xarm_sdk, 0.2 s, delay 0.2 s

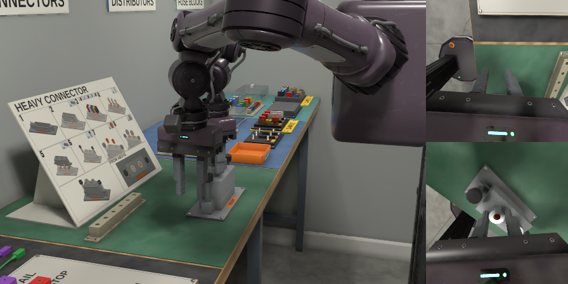R 396 27 101, 0 0 -100, 74 -67 0, 30. L 371 267 132, 0 0 -100, 100 -8 0, 31. Base. Camera 75 1106 464, 28 -92 -26, -96 -29 0
right.set_servo_cartesian([395.6, 26.6, 101.1, 180.0, 0.2, 47.8])
right.set_gripper_position(230)
left.set_servo_cartesian([371.2, 266.8, 132.1, -179.9, -0.1, 85.2])
left.set_gripper_position(237)
base.move(0.0, 0.0, 0.0)

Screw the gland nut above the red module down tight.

right.set_servo_cartesian([396.7, 26.9, 100.4, 179.6, 0.1, 30.2])
right.set_gripper_position(2)
left.set_servo_cartesian([371.5, 267.3, 131.8, -179.9, -0.1, 85.3])
